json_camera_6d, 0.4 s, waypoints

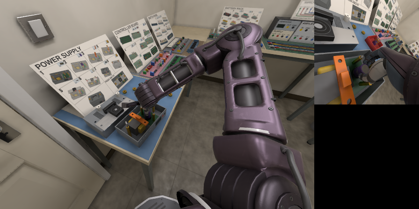R -48 27 561, 0 70 72, -6 -71 70, 30, tips 12 17 104, 20 59 105, 5 60 105, -9 35 47, -18 35 42. Base. Head -31 46. Camera 483, 0 -70 -72
{"arm": {"position": [-0.048, 0.027, 0.561], "rotation": [-0.998, 0.042, -0.039, -0.057, -0.714, 0.698], "gripper": 0.030, "thumb": [0.012, 0.017, 0.104], "index": [0.020, 0.059, 0.105], "middle": [0.005, 0.060, 0.105], "ring": [-0.009, 0.035, 0.047], "little": [-0.018, 0.035, 0.042]}, "base": [0.000, 0.000, 0.000], "head": [-0.538, 0.798]}

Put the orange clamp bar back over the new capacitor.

{"arm": {"position": [-0.050, 0.004, 0.533], "rotation": [-0.979, 0.147, -0.142, -0.205, -0.699, 0.685], "gripper": 0.032, "thumb": [0.012, 0.017, 0.104], "index": [0.020, 0.060, 0.105], "middle": [0.005, 0.061, 0.105], "ring": [-0.009, 0.034, 0.051], "little": [-0.018, 0.034, 0.043]}, "base": [0.000, 0.000, 0.000], "head": [-0.537, 0.798]}
